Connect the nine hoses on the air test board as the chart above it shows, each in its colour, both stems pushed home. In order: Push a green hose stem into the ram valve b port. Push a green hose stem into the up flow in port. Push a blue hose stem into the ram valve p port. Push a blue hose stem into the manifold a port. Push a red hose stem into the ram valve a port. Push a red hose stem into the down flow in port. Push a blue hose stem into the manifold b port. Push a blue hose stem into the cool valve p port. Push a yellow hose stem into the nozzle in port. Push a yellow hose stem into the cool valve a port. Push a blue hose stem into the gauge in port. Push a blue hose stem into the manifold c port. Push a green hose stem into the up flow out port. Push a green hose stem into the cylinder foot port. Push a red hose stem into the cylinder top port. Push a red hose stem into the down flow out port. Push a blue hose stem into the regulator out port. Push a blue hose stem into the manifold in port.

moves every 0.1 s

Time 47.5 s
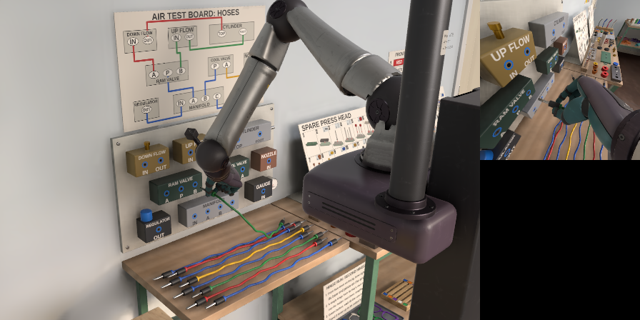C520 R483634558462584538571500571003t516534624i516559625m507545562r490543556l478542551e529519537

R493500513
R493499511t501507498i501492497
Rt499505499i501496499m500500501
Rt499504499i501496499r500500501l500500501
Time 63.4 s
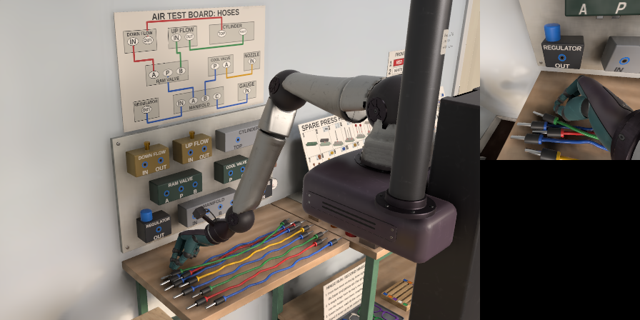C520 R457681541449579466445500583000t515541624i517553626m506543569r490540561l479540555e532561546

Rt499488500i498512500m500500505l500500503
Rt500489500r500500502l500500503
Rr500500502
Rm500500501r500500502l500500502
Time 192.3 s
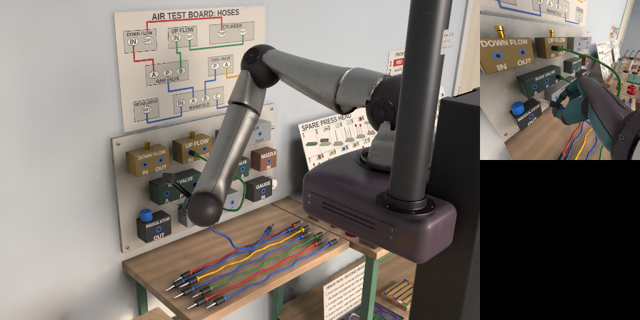C520 R467638541453571552545468584003t517535624i516560625m507545563r490543556l478542551e515545534

R506493509497521487500
R507493511496521486500
R509493513496521486500e494498494
R509493514495521487500t499504499i500497499e492492491
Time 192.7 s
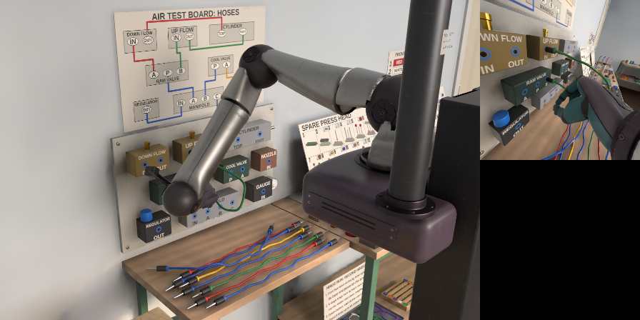C520 R469637544473578557556464575000t517540622i517554623m507545563r490543556l478542551e514545533

R509492517495519488500t498497502i499503502m499499512r500497510l501497509e491487489
R508492519495517490500t498498502e492485489
R505493521496513492500t499499502i500502502
R501495521t500502501i500498501r500500503
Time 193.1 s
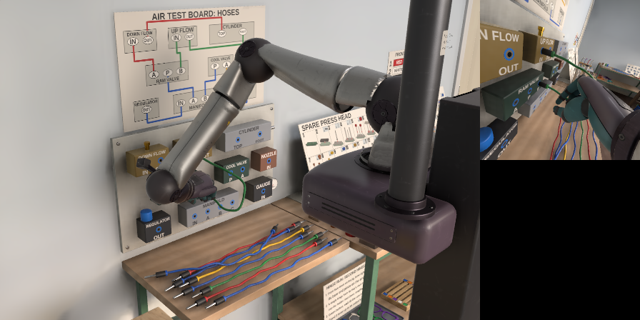C520 R472635551495583556565460565000t515539624i516557625m506543574r490540565l479539559e512541530

R497496517499505497500t500504500i500496500
R497498511t500504500i500495500
R499499505500501500500t500502499
Rt501509497i502491497m500500498r500500499l500500499
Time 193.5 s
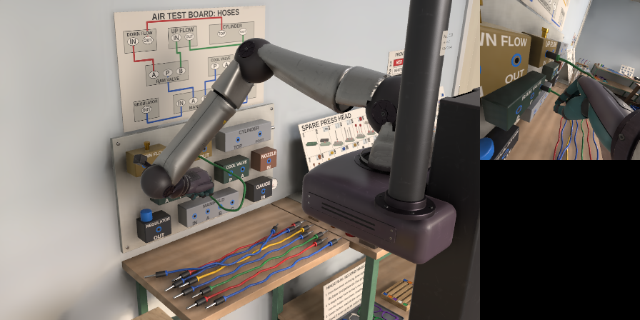C520 R471635554498583556566460563000t515541624i516554626m506544575r490540566l479539560e511541529

Rt502517494i503484493m500500497r500500497l501500497
Rt501512496i502489495m500500497
Rt500505499i500496499m500500497r500500497l501501497
Rt500503499i500497499m500500497r500500497l500500497
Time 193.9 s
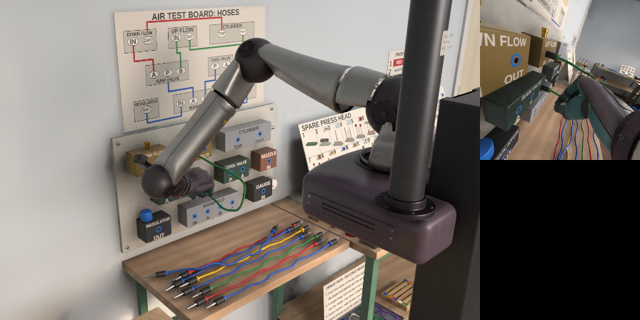C520 R471635554497583556567460563000t515543624i516553625m506544571r490540563l479539557e512541529

Ri501496499m500500497l500500498
R500500499500499500500t501502499i501497499l500500499
R499503497500497501500t500497499i500502499m500500501r500500501l500500501
R496507494499493503500t500490500i499508500m500500505r500500502l500500503
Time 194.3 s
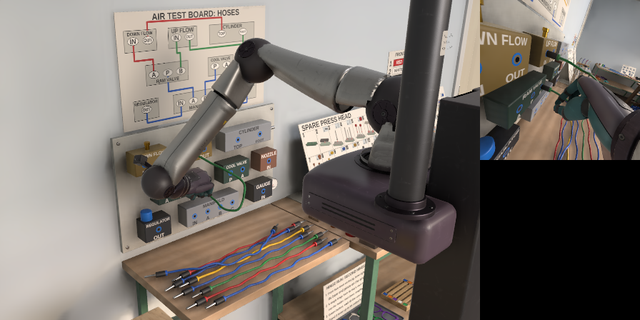C520 R470635554496583556566460564000t515541624i517554625m506544569r490540561l479539555e511541529

R492512491498488505500t500487500i499510500m500500502l500500503
R489516488497483507500t500490500m500500502r500500502l500500503
R488520486497479508500t500495500i499505500m500500502r500500502
R488523485496477508500m500500502r500500502
